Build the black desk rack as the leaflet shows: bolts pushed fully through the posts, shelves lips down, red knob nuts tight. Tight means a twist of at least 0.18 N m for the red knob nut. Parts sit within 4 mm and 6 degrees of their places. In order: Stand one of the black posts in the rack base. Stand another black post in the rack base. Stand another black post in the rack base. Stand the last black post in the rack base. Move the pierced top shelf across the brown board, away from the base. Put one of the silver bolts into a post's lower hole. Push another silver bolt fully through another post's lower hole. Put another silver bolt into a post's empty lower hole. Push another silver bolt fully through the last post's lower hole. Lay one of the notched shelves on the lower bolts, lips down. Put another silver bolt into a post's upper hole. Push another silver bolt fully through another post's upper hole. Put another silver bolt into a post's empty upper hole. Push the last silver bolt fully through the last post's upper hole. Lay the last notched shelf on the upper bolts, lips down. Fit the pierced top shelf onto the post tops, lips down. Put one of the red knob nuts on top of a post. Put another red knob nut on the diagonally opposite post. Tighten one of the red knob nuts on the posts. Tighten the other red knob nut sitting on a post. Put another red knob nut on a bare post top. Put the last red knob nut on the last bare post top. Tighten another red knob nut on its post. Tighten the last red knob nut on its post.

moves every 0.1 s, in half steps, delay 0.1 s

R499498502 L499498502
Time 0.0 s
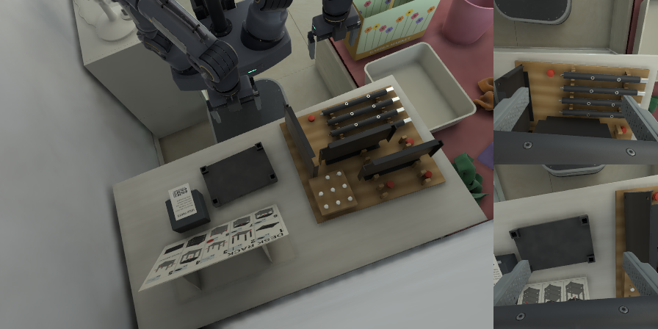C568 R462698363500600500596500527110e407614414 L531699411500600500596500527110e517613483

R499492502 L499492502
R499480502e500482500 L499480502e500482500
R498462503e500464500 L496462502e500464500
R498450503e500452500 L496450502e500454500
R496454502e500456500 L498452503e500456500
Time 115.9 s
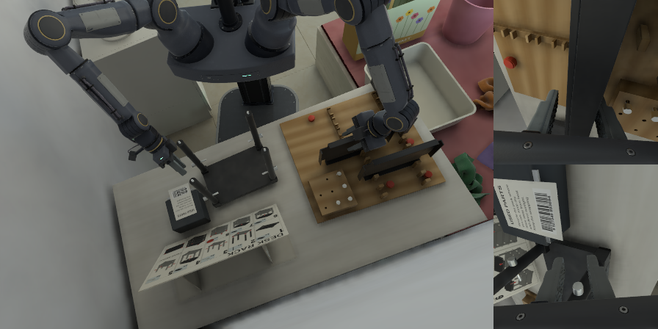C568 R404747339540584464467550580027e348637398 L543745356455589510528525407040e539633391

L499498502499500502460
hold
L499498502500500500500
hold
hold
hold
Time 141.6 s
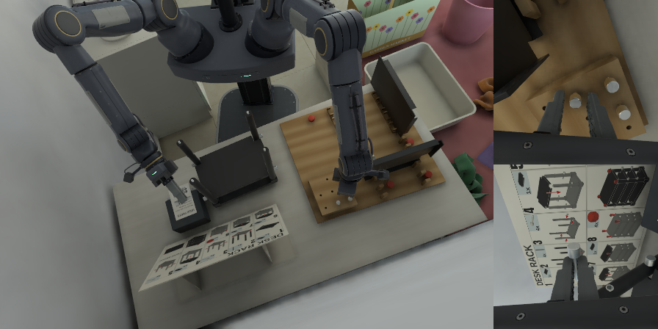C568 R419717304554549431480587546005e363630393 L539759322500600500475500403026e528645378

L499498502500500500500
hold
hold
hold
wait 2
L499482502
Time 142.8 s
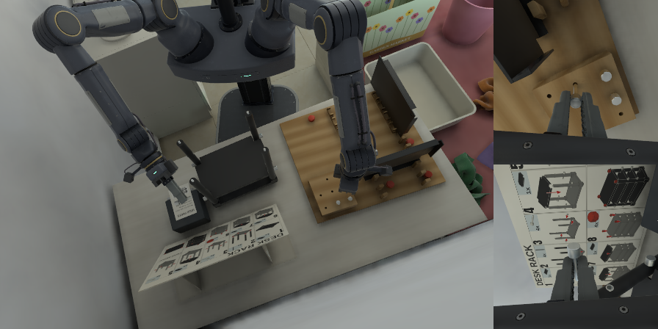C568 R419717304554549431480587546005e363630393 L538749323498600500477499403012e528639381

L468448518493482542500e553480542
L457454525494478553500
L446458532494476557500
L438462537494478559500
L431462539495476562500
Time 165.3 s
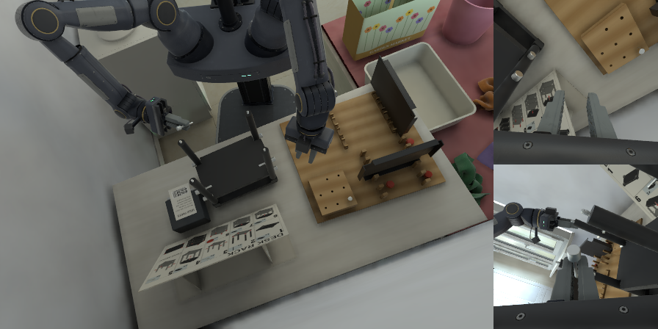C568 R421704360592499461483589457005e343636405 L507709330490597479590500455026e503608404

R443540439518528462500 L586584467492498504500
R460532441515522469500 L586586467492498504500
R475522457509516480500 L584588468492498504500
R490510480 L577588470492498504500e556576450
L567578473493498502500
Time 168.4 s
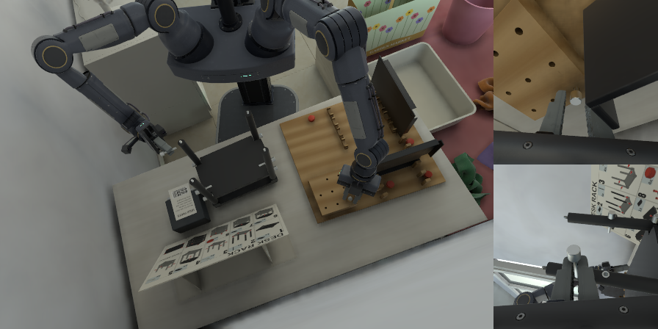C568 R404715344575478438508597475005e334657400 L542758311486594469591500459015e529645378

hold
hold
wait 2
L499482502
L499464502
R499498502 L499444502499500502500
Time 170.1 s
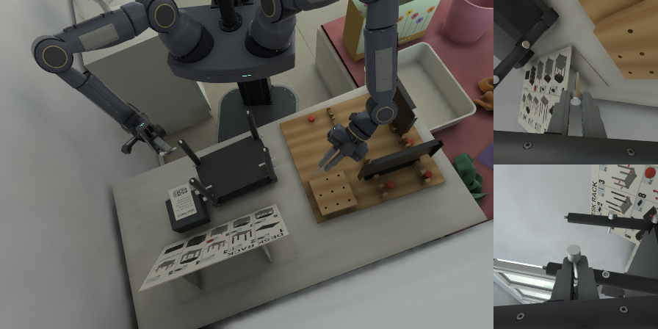C568 R404715344575478438508596475005e334657400 L518731333432557454573548452012e549632402

L422488589477500558500
L422490589477498558500
L422488593477496558500e560596517
L429488587479494552500e553606517
L431488586480494550500e547618517
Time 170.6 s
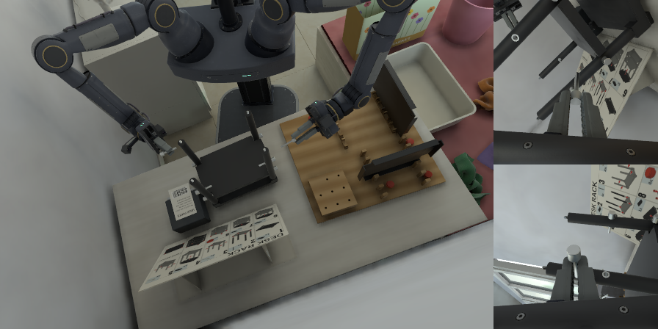C568 R405715344575478438508597475005e334657400 L498728356417507445545567441012e567649411

L442488573483494543500
L457490555487496531500
L473494533492498516500
hold
L499500504500502500500
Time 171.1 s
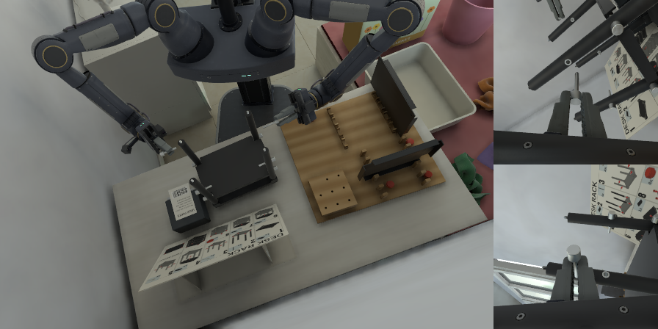C568 R405715344575478438508597475005e334657400 L487726369421478442528570435012e575674415

hold
hold
R505510498
R511520493 L499498502
R515528488500498500500 L494496504
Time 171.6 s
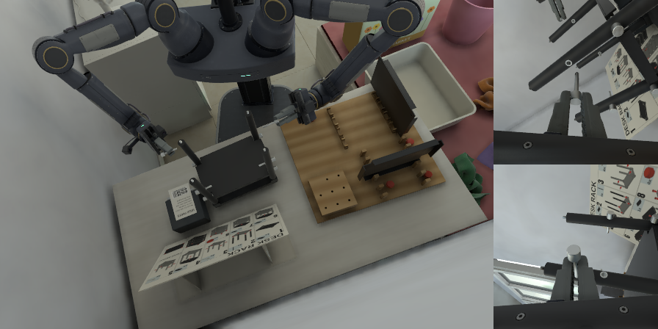C568 R405717344575478438508597475005e335658400 L487726369421478443527571435012e575674415

R515530488 L488492509
R513532488 L485492514500502500500
R512526491 L485492512
R511514498 L487494506
R510504501 L489496500
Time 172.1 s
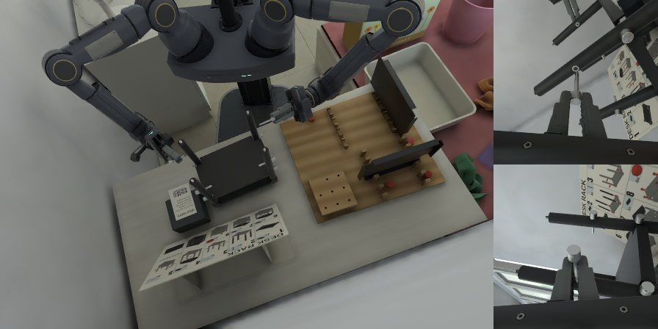C568 R409724340576478439508597475005e336666395 L484724371420478443527571435012e575674415

R511498506 L490498499
R511498506 L490500499
R509498505 L490500499
R507498505 L492498499
R503496503 L496496501
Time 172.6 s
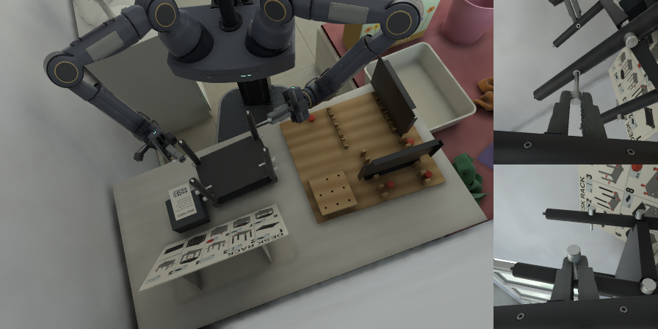C568 R411725341576478439508597475005e337667394 L481724370420478444527571435012e574675413

R501494504 L499494502
R498496506 L503496499
R497500508 L501500496
R499502504 L500502500
R502504501 L499504504
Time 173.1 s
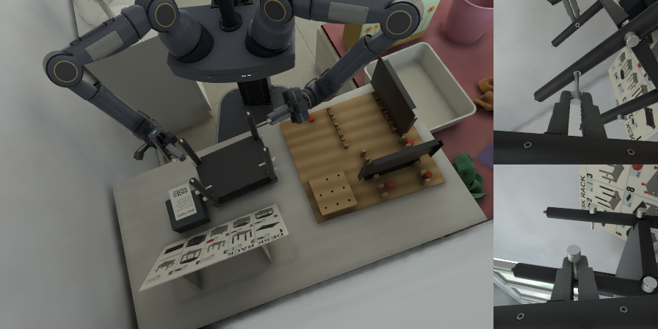C568 R411724342576478439508597475005e336667395 L481724370420478444527571435012e574674413

R503502497 L498504506
R503502497 L497502508
R503500497 L498498506
R503496499 L497494503
R501494503 L498494499
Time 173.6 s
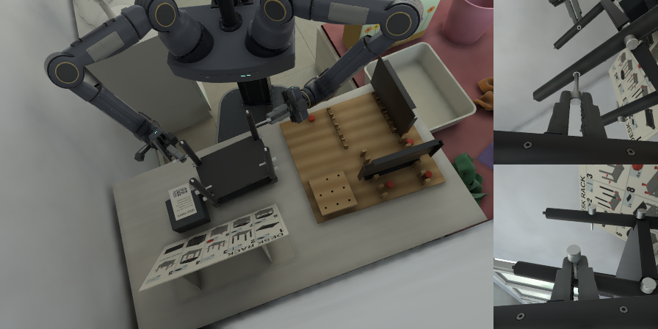C568 R412725341576478439508596475005e337668394 L481725371421478443527571435012e574676413

R500494506 L499494497
R504498508 L496496499
R510500508 L490500499
R516500508 L484500496
R518500509500498500500 L480500495
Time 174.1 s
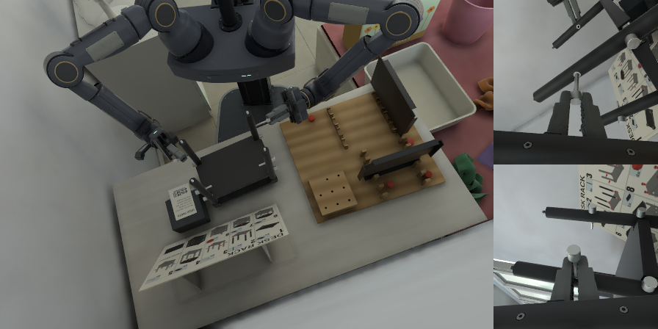C568 R412724342575478438508597475005e337667394 L480724370421478443527571435012e574675413

R521498512 L479498494
R523498513 L477498494
R522498510
hold
hold
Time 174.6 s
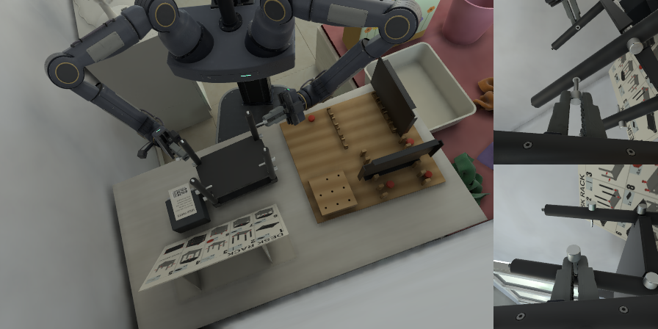C568 R414724342575478437507597475005e337668394 L478724369421478443527571435012e573677412

hold
R509498505 L494498500
R503498503 L497498501
R496498501
R490498499500498500519 L497498503
hold
R496498501
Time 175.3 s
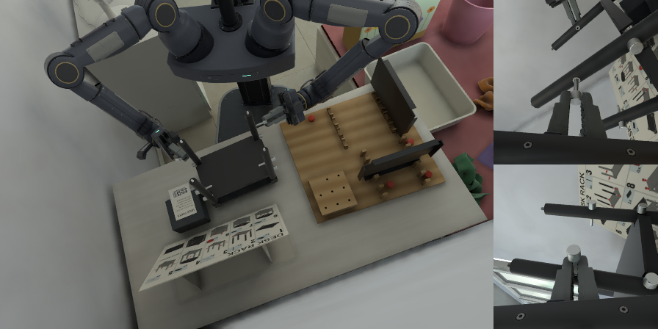C568 R413725342576478439508597476005e337668394 L478724369420478444527571435012e573677411

hold
hold
hold
hold
hold
R497500501
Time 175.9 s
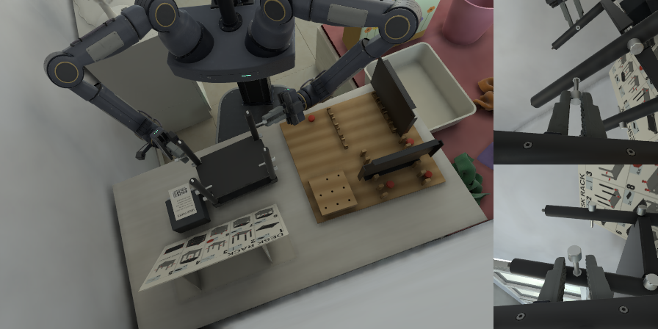C568 R413724342576478439508597475024e337667394 L478724369420478444527571435012e573677411

R485500495
R468500489
R459498485
R462498487500502500500
R477498492
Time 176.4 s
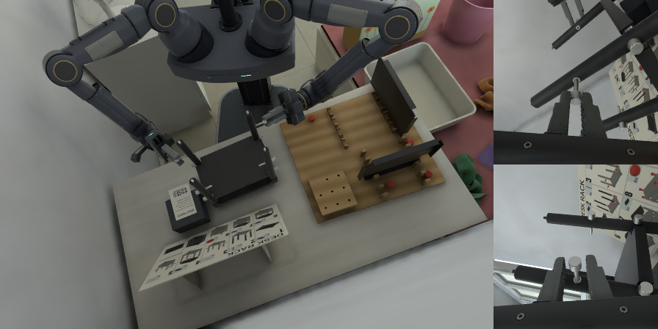C568 R408725340576478439508597475024e336667395 L478724369420478444527571435012e573677411

hold
hold
hold
R499498502500500500476
hold
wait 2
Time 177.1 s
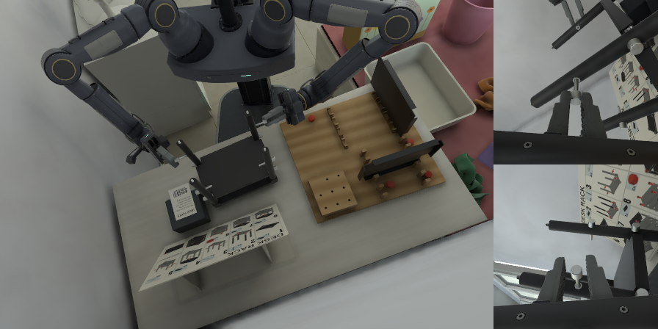C568 R405724338575478438508597475019e335666396 L478724369420478444527571435012e573677411

hold
hold
R505500504 L497498501
R513498507 L492498499
R520498509 L484498496
R529498513 L479498493
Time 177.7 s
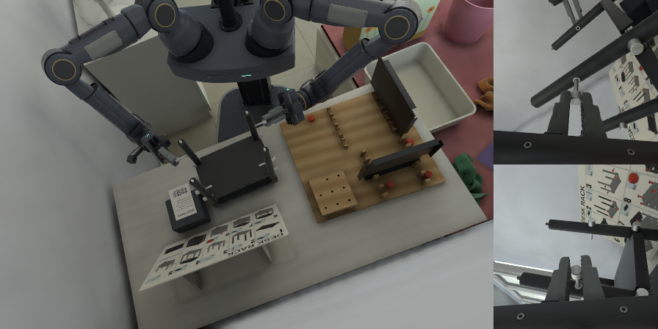C568 R405724339575478438508597475013e335666396 L477724369420478443527571435012e573677411

R541498517 L470498489
R545498518 L464498487
R544498520 L464498489
R544498520 L465498490
R534496517 L473496492
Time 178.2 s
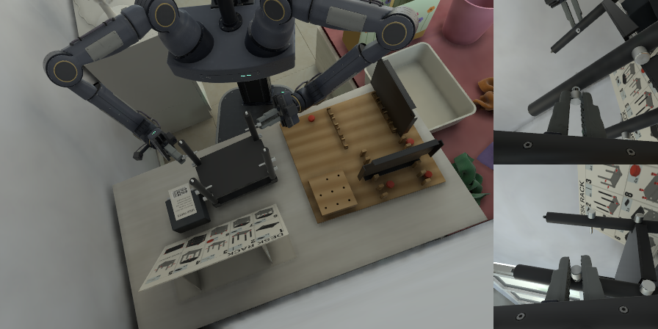C568 R411724341574478436507597475013e336668395 L472725367421478443527571435012e572681408

hold
R520496509 L486496497
hold
hold
R511496506 L492498499
R505498504 L496498501
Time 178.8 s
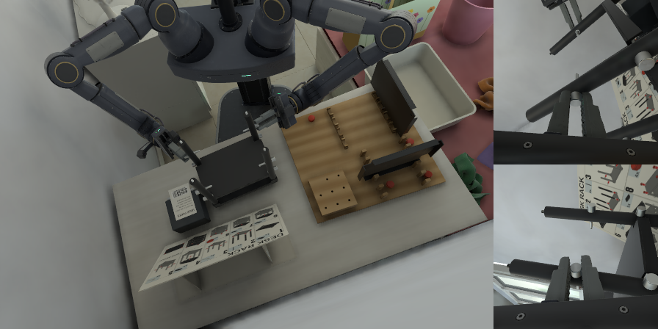C568 R414725342574479436507597476013e336668394 L471725366421478443527571435012e571682407

R500498500 L501498503
R494498498498496499514 L505498504500502500514
R492498499
hold
R499498502
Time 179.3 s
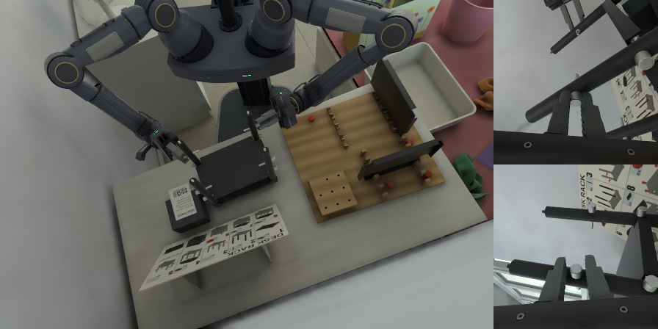C568 R413724341576478439508597475027e336668394 L471725366420478444526571434012e571681408

hold
hold
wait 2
R484498496 L518500509501500498500
R471498492 L538500513499502496514
R464498489 L562498516500506489500
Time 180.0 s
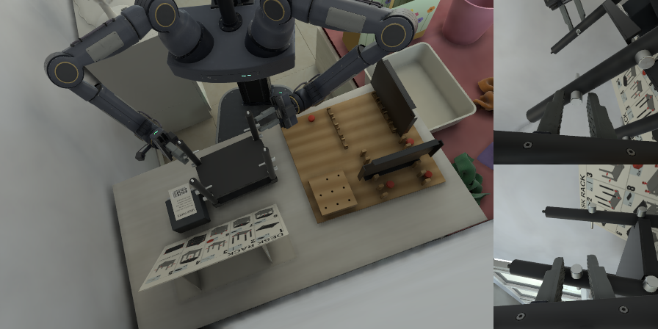C568 R412724341576478439508596475027e336668395 L472725367420478444527571435026e572680408

R468498489 L578498513498512482500
R477498492 L596498505496518469500
L608498496497524461500
L610496484497526456500e463384504
L609496475498526457500e459406496
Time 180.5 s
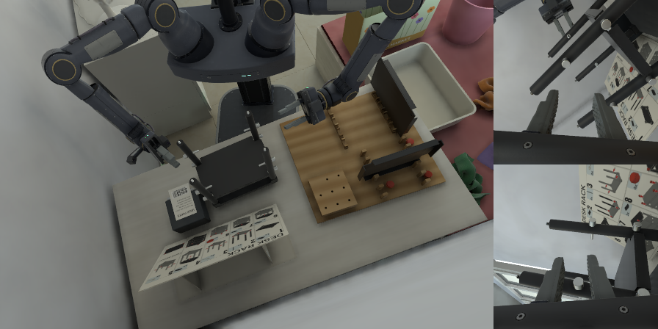C568 R405724338576478439508596475027e335666396 L494724369411496455532563430040e571655415

L611492468499526455500
L613490464500526453500
L613488464500526453500
L615488463500526451500
L615488463500524451500
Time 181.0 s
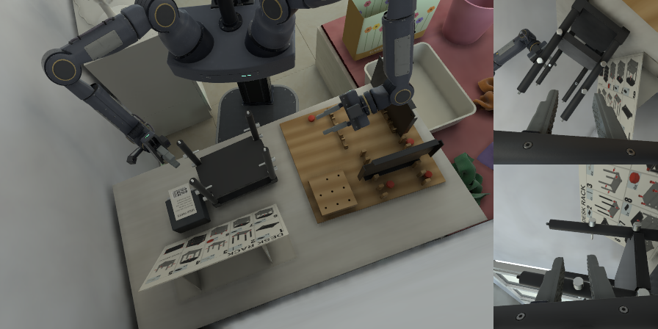C568 R405724338576478439508596475027e335667396 L523723361408533476538548421040e561637413

L615488463502524452500
L615490463503526450500
L618492461504526448500
L620496460504526448500
L617504463506526449500
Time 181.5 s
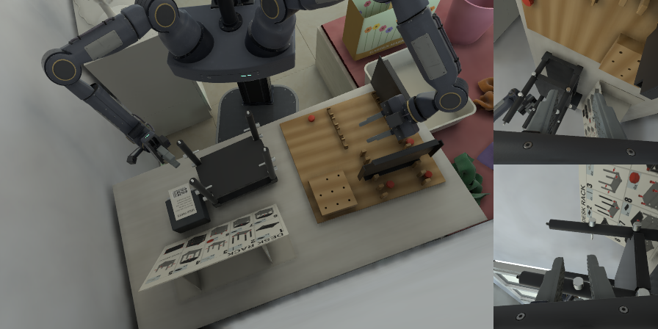C568 R405724338576478438508597475027e335667396 L554720351429570496537533414040e557636406

L617516463507526450500
L610524465507526450500
L590530473509522458500
L566526481506516470500
L536518489504508484500
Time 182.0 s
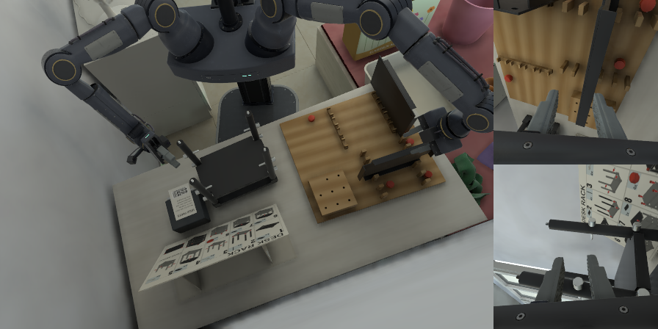C568 R405724338576478438508597475027e335666396 L583723342466593514531525408040e554651393

L512508496501504492500
L497502501499502497500
L497500503
hold
L497502501
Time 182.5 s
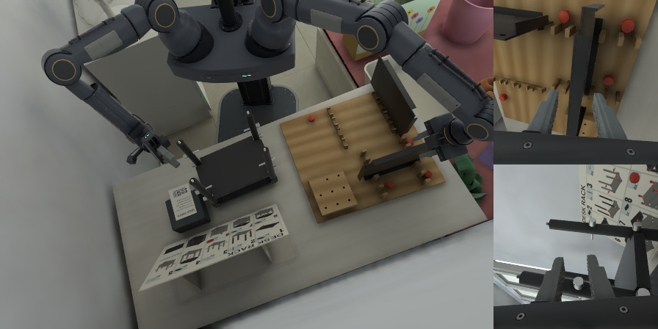C568 R405724338576478439508596475027e335666396 L588726340473595516529524407040e554656390

L494514504
L489530507
L486548510
L481560512
L480564514
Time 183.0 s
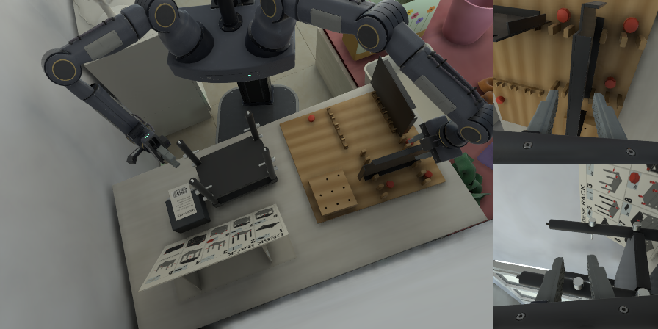C568 R405724338576478439508596475027e335666396 L586732341473595516529524407040e554656390

L483558513
L486546510
L489532507
L494514504
hold
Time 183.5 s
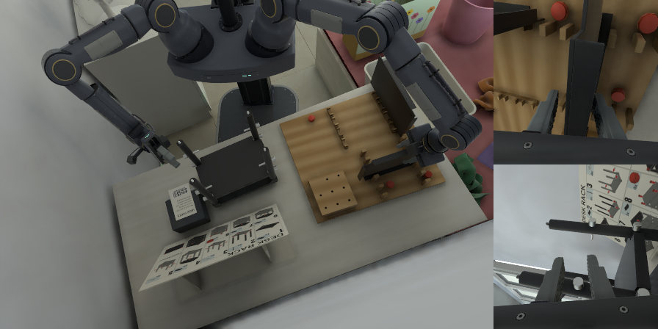C568 R405724338576478439508597475027e335666396 L583746343473595516529524407040e554657390

hold
L499498504500502500460
hold
L499498502500500500500
hold
hold
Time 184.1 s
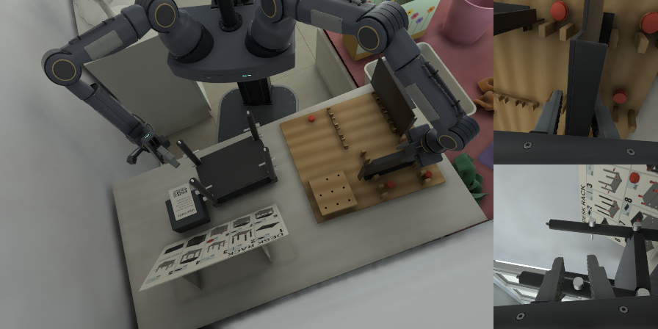C568 R405724338576478439508596475027e335666396 L582746344473595516528524407024e554657390

hold
hold
hold
L499488504e496498494
L499476504e493490495
L498456499
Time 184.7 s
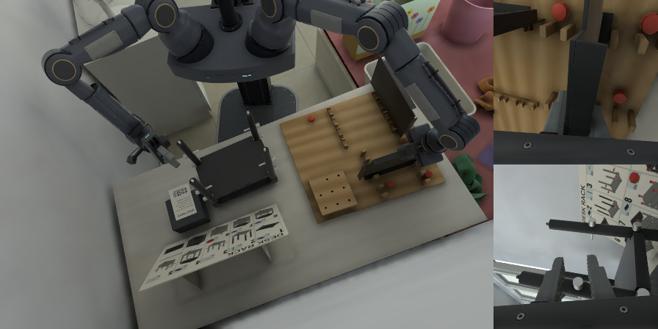C568 R405724338576478439508597475027e335667396 L582745344473595516528524407018e554657390

L497442501500502500500
L497430501501506496500
L494426500505514491500
L485430495509526486500
L477436492514536479500
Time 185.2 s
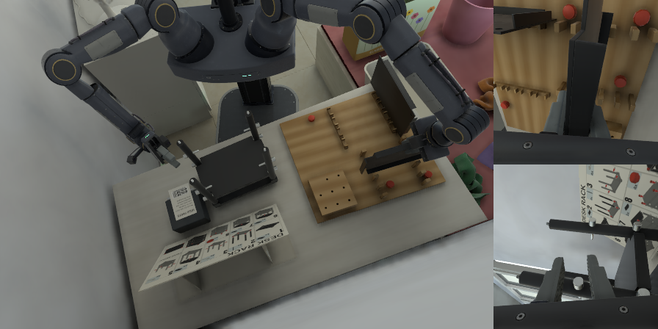C568 R405724338576478439508596475027e335666396 L582730343479596521523525406018e550648391

L468444489516542474500
L459450485516544472500
L449454482516548472500
L441456481518550473500
L433458480516548474500
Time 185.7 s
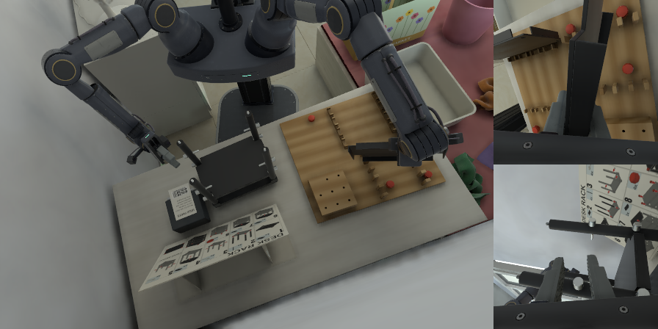C568 R405724338576478438508596475027e335666396 L572718339514592536492537408018e535637386

L426458480516548474500
L418460479516548474500
L412458479516550474500
L410458485513550475500
L406454490513550475500
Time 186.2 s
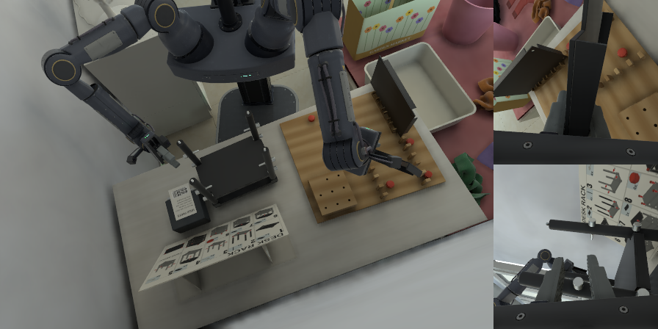C568 R405724338576478438508596475027e335666396 L551707333551579534465555424018e515628384

L403452493513550475500
L404454495513548475500
L402454501512550472500
L401452505512550472500
L397452508512550472500
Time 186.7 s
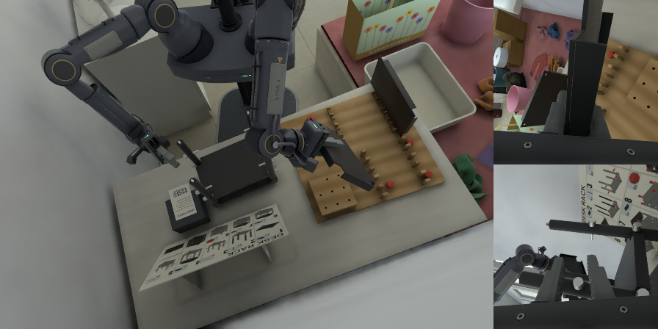C568 R405724338576478439508596475027e335666396 L526696332579560511451573451018e496619389

L397454508511548470500e429482532
L396456512511548470500
L395458514509546469500
L395464515509546469500
L391468519507548469500
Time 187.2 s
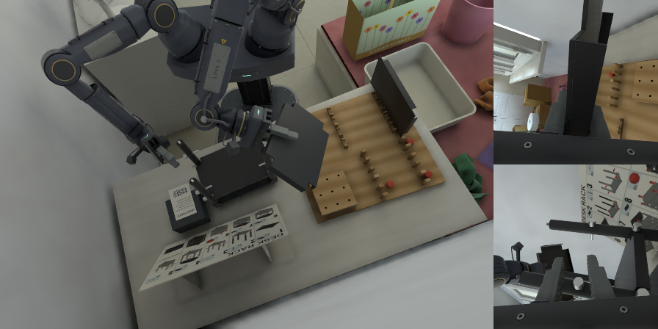C568 R405724338576478439508596475027e335666396 L498685334590537477458589480018e479614399

L391472520506548470500
L388478523504548470500
L382488526504550470500
L384498528506548472500
L382508532507548475500
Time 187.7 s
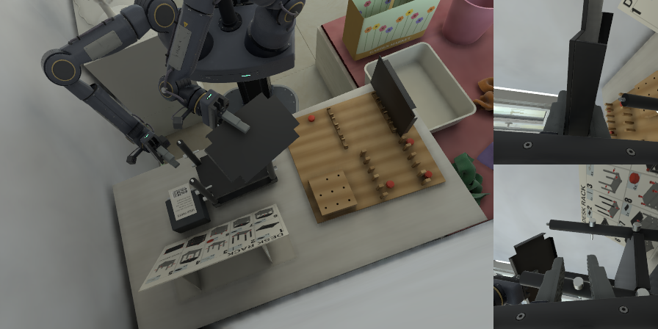C568 R405724338576478439508596475027e335666396 L468680339578516440479598499018e464613408

L390516533507544479500
L411520528507536486500
L430520524508530490500
L461512514504518495500
L487502506
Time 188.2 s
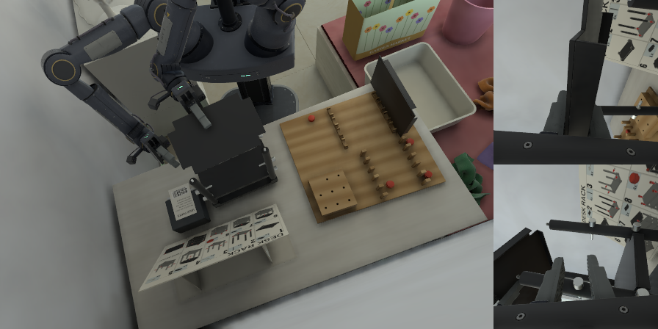C568 R405724338576478439508596475027e335666396 L443684346556511418496599510018e453615416

hold
hold
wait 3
L506496502
hold
hold
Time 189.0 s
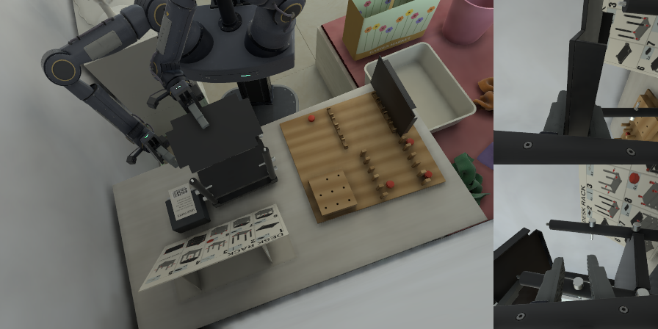C568 R405724338576478439508596475027e335666396 L443684346555511417496599510018e453615416

hold
L501516503
L501536503
L502552501501500498500
L503554499
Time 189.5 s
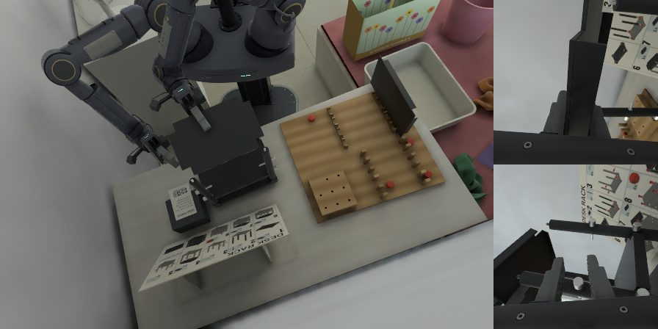C568 R405724338576478439508596475027e335666396 L443689346555511417496599510018e451617415

L504548495
L507536487
L511524483
L511518483
L508522490
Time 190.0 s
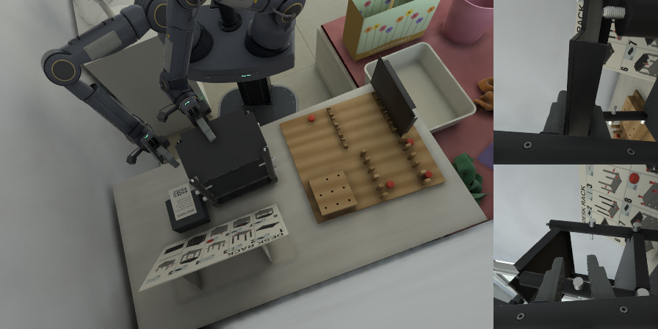C568 R405724338576478438508596475027e335666396 L444700343555511417496599511018e445625410

L503526497
L502526501
L501522503
L503512503
hold
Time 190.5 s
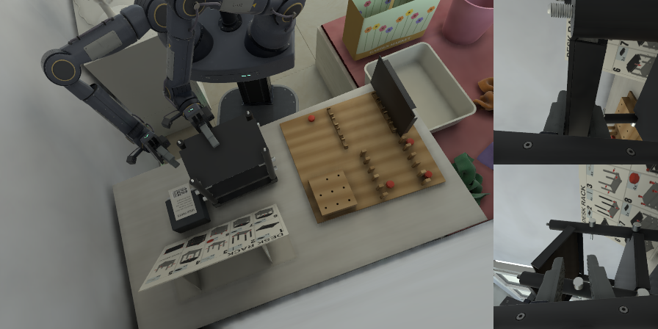C568 R405724338576478438508596475027e335666396 L445707342555511417496599511018e442630408

hold
hold
L501508504491500497500
L501520504480500491500
L500530506472500488500
L500534506471500487500
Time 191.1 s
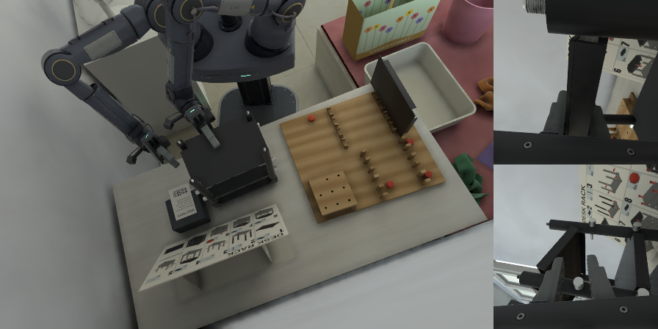C568 R405724338576478439508596475027e335666396 L445709342556504417499600505018e438635408

L500536506471500487500
L502534507472502488500
L502530507480502491500
L502526505489500496500
L501520503494498498500
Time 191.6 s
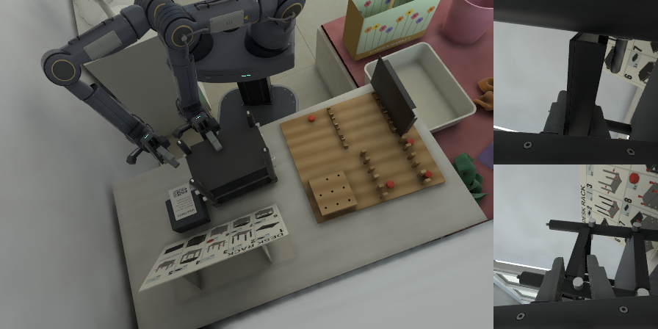C568 R405724338576478438508596475027e335666396 L444719343554479418509598481018e427656408

L501516503498500499512
L501508503
hold
hold
hold
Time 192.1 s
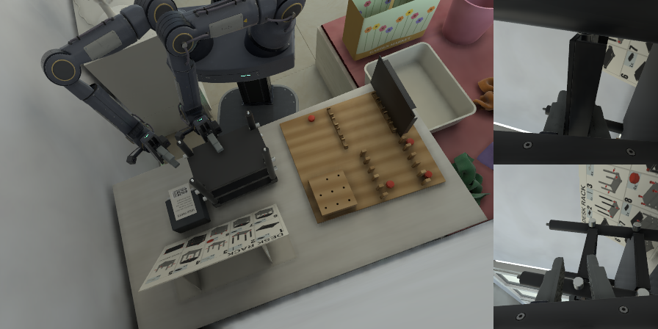C568 R405724338576478439508596475027e335666396 L444722343554477419509597479018e426660408

hold
hold
hold
hold
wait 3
R501482496499492510474 L491504518
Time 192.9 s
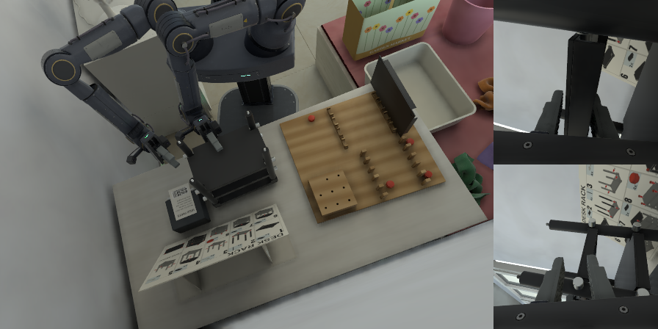C568 R405724338576478439508596475027e335667396 L444722343554477419509597479030e426661408

R502462488496484522500 L479508535e481514529
R506442483495474532500 L468512554499498502500e472516549
R510432484495466537500 L464512564499496504510e468520561
R512426485496464541500 L474506567495492509500e475508557
R515424488495462543500 L491496567491486518500e481500553
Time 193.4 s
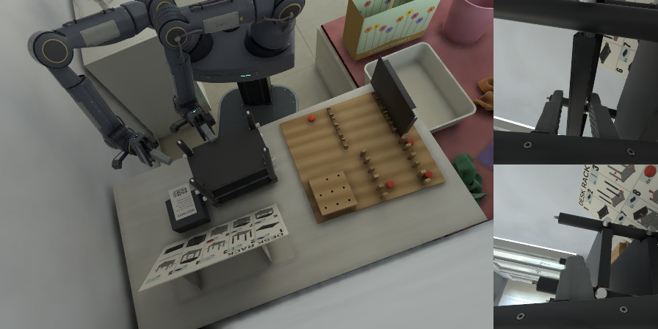C568 R406712335590496456491596472000e341649397 L437725355556478420508597478030e421663417

R518422492495462545500 L516482563487474531500e493476538
R517422493495464545500 L535470557481466540500e499462532
R517424493495468545500 L550466550478462545500e511444517
R515426495495470543500 L559464549474462548500e521434501
R512436496497474537500 L567462545472460549500e531424490
